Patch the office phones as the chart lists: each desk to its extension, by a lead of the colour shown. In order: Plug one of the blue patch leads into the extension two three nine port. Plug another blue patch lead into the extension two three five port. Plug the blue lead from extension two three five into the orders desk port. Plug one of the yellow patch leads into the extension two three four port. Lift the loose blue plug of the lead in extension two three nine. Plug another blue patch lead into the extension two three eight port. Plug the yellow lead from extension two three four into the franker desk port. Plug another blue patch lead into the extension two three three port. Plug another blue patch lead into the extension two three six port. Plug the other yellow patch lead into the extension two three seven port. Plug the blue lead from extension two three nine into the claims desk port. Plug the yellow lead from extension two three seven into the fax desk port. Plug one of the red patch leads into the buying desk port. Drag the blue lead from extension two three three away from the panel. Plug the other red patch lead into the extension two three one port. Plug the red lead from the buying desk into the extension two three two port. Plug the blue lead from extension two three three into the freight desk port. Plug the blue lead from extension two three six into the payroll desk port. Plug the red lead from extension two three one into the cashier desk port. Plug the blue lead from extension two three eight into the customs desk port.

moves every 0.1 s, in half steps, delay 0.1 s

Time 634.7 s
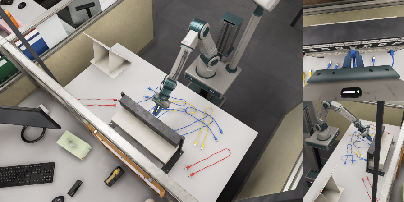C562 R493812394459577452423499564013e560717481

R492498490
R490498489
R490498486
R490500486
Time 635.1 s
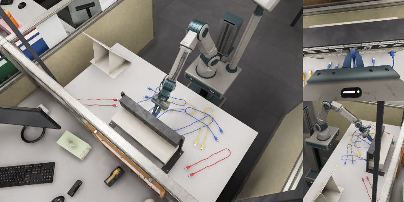C562 R492812392460578452423499564013e558718480

R486500484
R486500481
hold
hold
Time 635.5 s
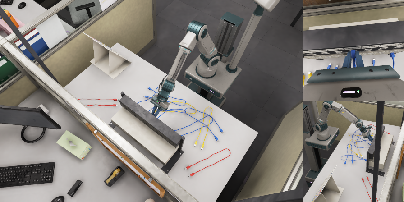C562 R491812391460578453423499564013e557718480

R496500495
R500498500
R502498501
hold
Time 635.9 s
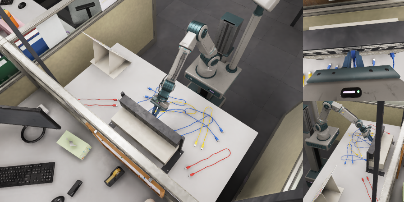C562 R491812391460578452423499564013e557718480

hold
R502498501500500500515
hold
hold
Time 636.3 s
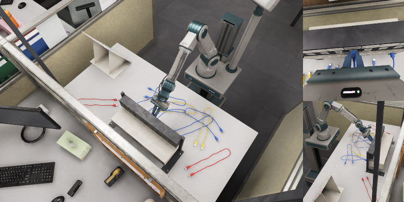C562 R491812391459578452423499564022e558718480

hold
hold
hold
R506494506
R516480520
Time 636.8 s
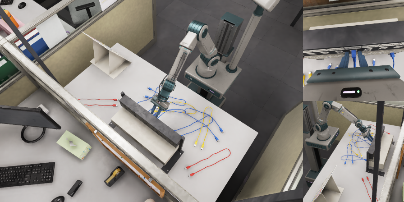C562 R491812391459578452423499564028e558718480

R518474535500502500500
R507480545499508502500
R493500545499514502500
R487522546496520502500
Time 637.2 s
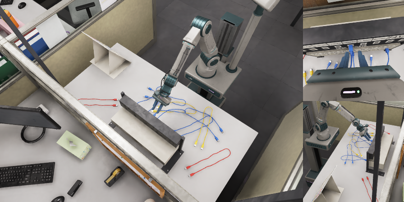C562 R493808397458577453425499566028e563715485

R488538549496524502500
R496534547498522503500
R507524545499518502500
R516516546499516502500
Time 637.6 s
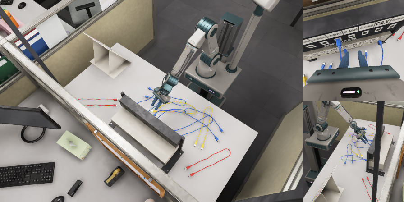C562 R492814408449575458436499577028e570713480

R516516549499516502500
R518516547498516503500
R520518553498518503500
R523518560499518502500e552502478
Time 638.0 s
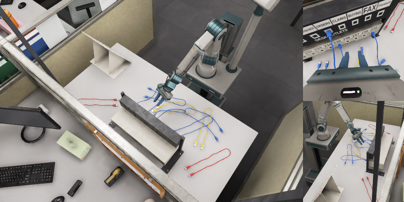C562 R496817418444574463445500584028e581713474

R523524560499518502500e540502483
R520544553498516503500e524512463
R516566541500514504500e508526436
R508578524e490538420
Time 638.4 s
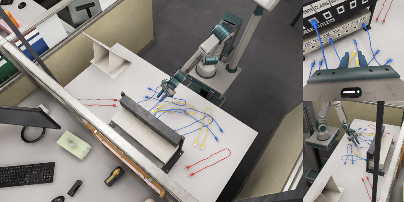C562 R501824429438572468455501589028e590714468

R502580511
R501582503
R502580501
R500566500
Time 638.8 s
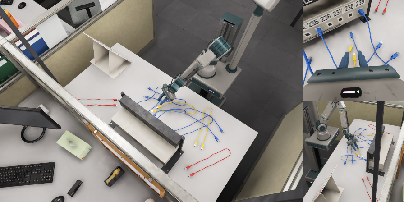C562 R501839431437572470457500590028e586723451

R500548500
R500526500
hold
hold
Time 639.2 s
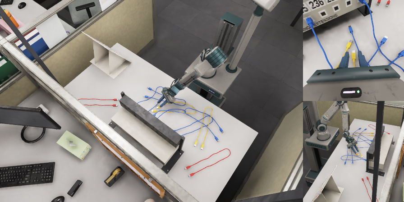C562 R501849431437572470457500590028e581731441

hold
hold
R500514500
R501528498
R501536498
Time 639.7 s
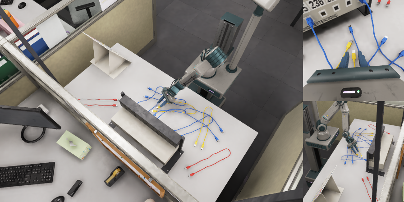C562 R501850431437572470457500590028e581732441

R502534501
R502520501
R500508500
hold
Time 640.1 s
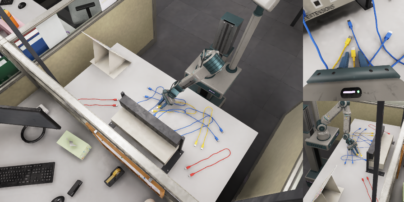C562 R501857431437572470457500590028e579737435

hold
R500500500501498498472
hold
R500498500500500500500
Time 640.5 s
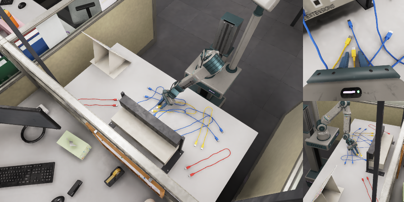C562 R501857431438572470456500590019e578737435

hold
R500496500
R499476502
R500450500e523458538
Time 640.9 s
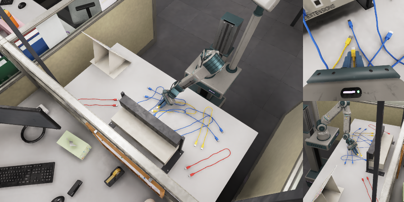C562 R501857431438572470456500590013e579737436

R500422500
R500406500
R500396500
R504396498500498500500
